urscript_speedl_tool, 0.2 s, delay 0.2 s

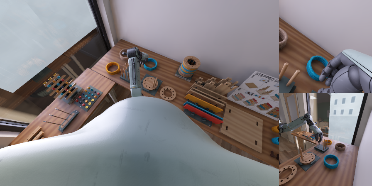R 15 700 634, 2 100 1, 56 -2 83, 16, tips 19 39 149, 31 74 150, 8 74 150, -13 48 80. Base. Head 5 64. Camera 1712, 0 90 44, 100 0 0

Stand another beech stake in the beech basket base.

speedl(in_tool([0.140, 0.001, 0.006, -0.02, 0.02, 0.66]), a=5)
rq_move(218)
set_thumb([0.000, 0.000, 0.000])
set_index([0.000, 0.000, 0.000])
set_middle([0.000, 0.000, 0.000])
set_ring([0.000, 0.000, 0.000])
set_base([0.000, 0.000, 0.00])
set_head([0.00, 0.00])
